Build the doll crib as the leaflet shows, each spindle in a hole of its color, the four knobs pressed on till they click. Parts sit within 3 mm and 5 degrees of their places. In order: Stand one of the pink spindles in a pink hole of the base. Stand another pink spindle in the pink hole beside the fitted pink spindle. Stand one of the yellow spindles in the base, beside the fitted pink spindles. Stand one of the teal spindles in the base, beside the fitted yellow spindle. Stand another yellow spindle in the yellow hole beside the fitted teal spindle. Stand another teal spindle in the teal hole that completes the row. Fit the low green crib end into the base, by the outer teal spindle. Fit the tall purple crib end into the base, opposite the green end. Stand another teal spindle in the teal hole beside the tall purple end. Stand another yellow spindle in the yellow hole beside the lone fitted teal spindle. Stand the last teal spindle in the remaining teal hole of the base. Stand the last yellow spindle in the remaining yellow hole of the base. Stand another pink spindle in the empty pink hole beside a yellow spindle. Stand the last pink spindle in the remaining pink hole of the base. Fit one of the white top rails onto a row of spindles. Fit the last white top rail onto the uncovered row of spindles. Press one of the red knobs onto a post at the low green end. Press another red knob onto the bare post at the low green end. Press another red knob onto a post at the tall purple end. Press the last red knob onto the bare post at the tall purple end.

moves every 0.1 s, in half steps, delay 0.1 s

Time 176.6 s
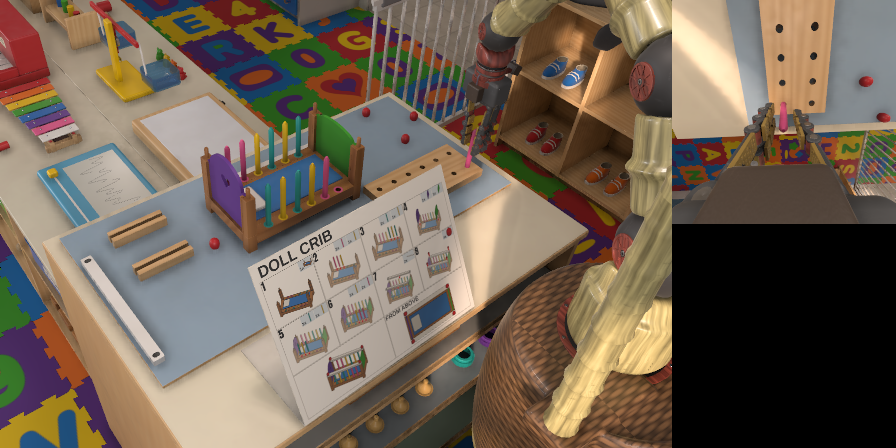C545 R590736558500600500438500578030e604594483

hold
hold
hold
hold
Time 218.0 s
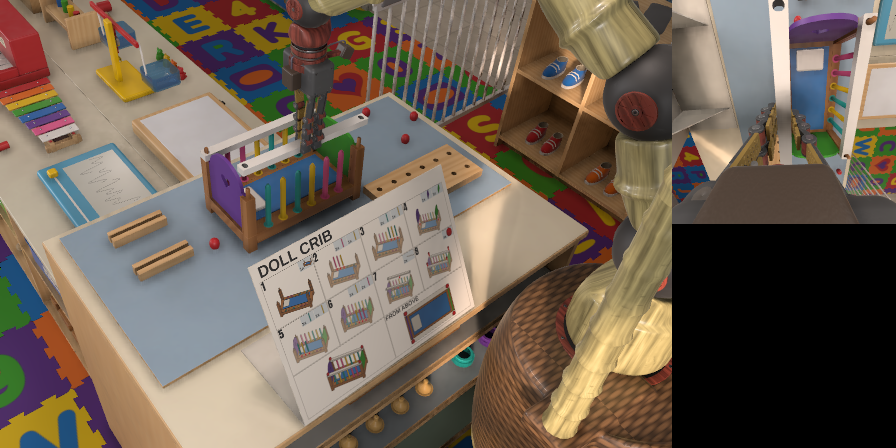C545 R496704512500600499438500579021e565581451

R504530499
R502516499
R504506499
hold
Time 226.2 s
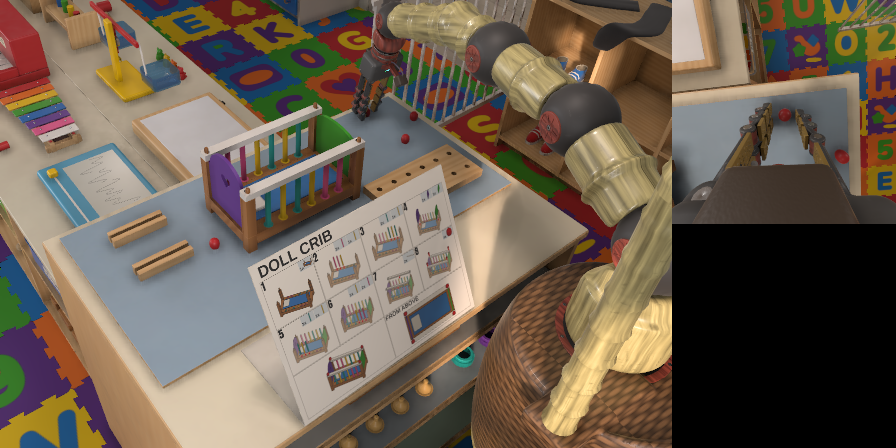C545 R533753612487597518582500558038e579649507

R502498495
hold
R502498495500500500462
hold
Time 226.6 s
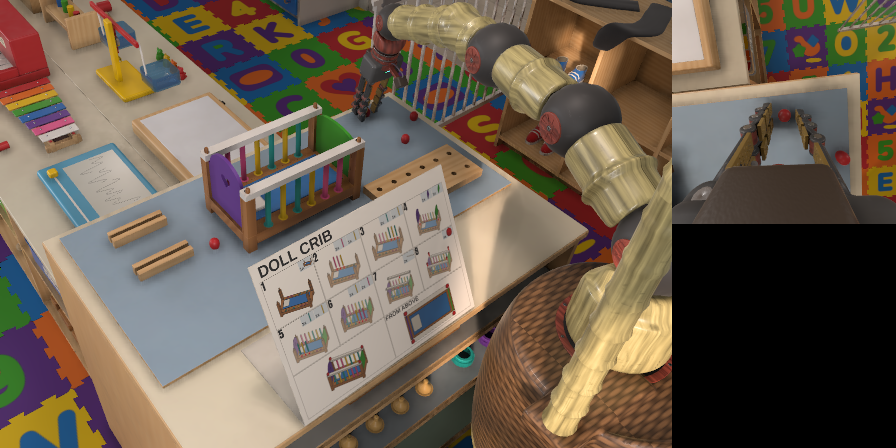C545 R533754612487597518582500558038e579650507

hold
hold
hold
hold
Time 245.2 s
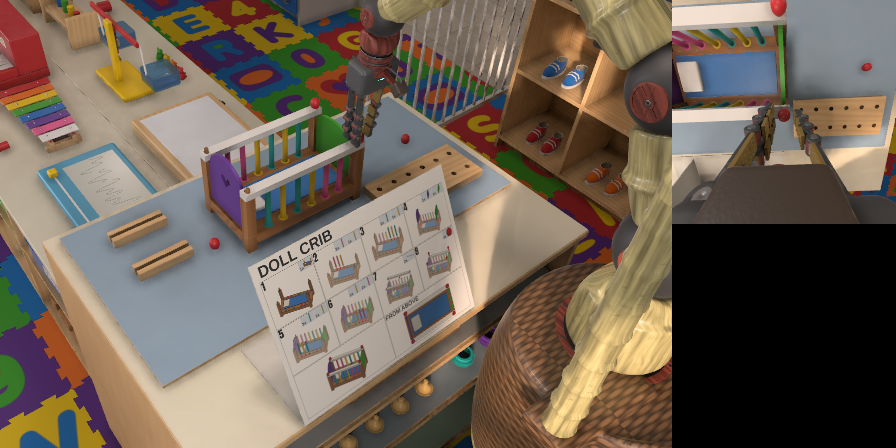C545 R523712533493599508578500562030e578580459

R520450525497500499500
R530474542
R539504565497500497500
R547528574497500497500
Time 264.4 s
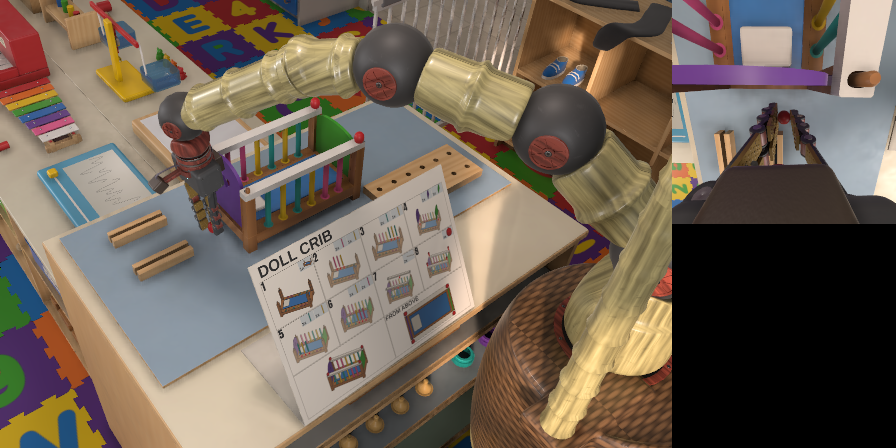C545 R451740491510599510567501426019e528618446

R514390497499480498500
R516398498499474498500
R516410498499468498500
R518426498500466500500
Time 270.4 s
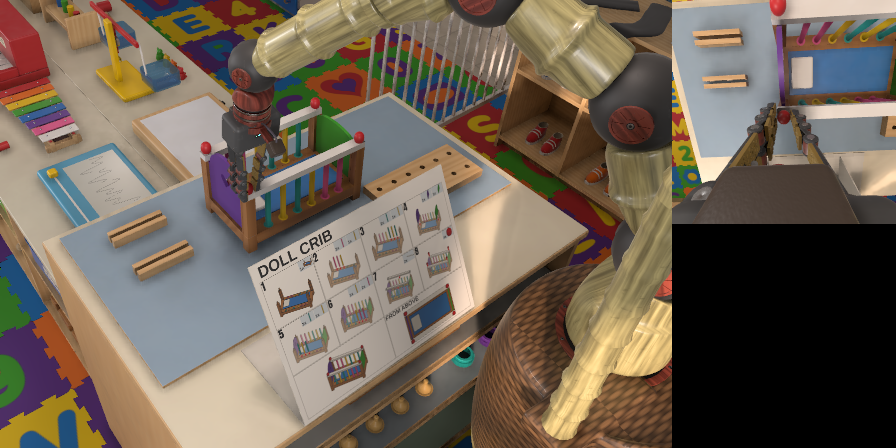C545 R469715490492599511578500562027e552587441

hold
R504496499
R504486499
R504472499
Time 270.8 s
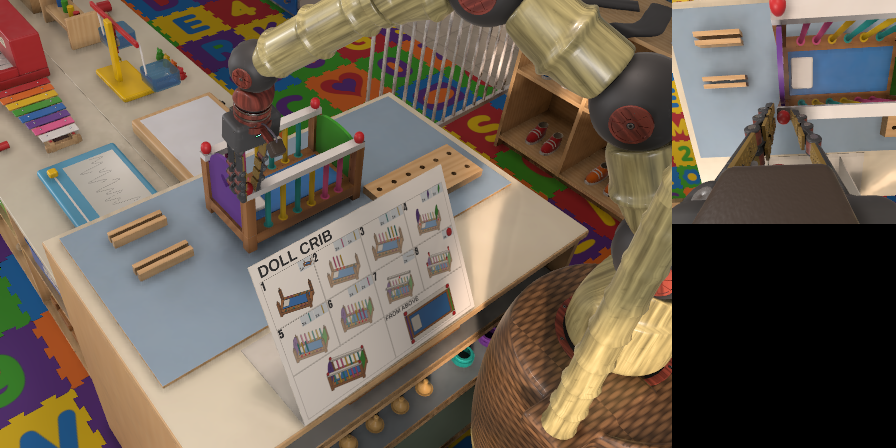C545 R469715490492599511578500562029e552586441

R503446497
R508426493500500500540
R515410477501500502540
R526408461500500500540
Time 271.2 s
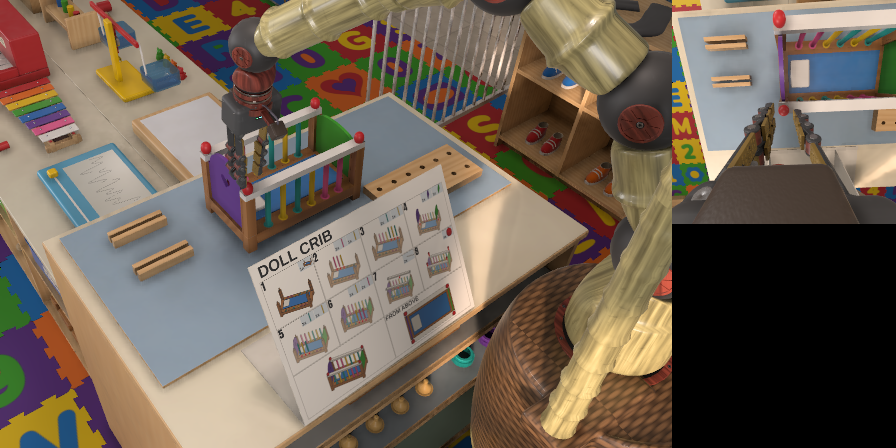C545 R470703489491599511578500562030e556582438

R537422439500500500540
R544444428500500500540
R543470433499500498540
R535484444
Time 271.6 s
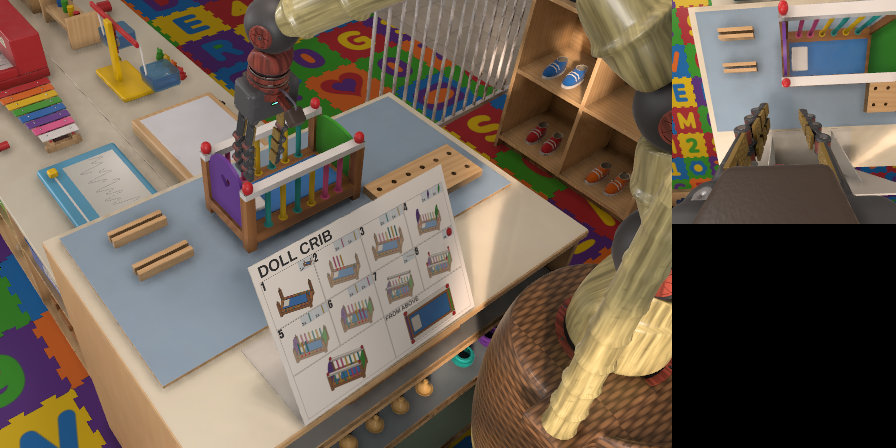C545 R478689476490599512578500562053e567570429

R522496462
R513496478
R509498490
hold
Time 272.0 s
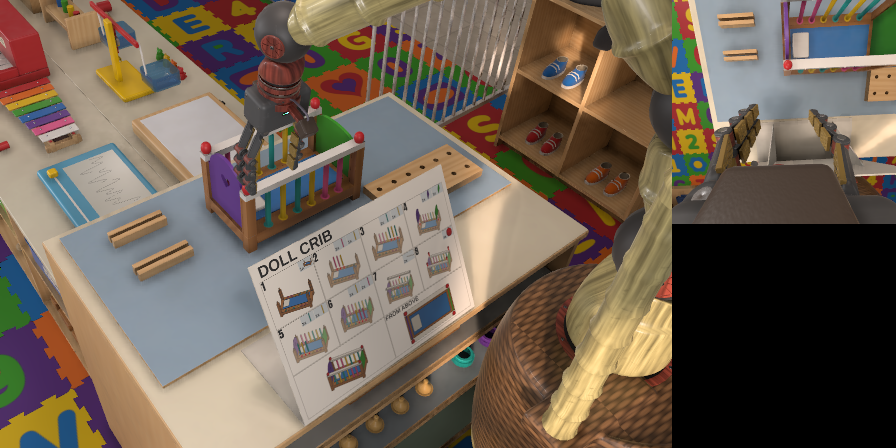C545 R482688469491599511578500562080e572567424

hold
hold
hold
hold
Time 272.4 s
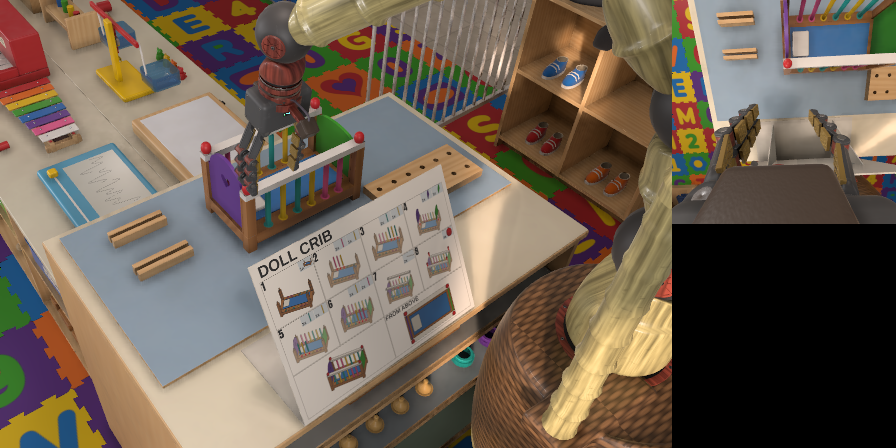C545 R482688468491599511578500562080e572567424

hold
hold
hold
hold
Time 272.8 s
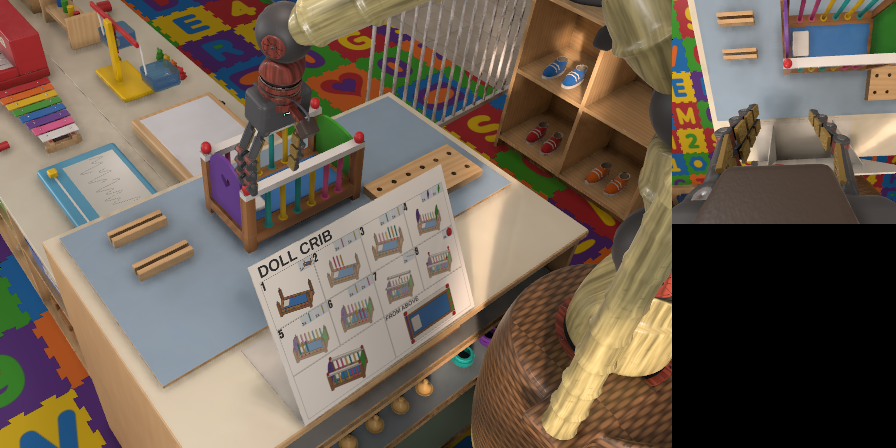C545 R482688468491599511578500562080e572567424

done
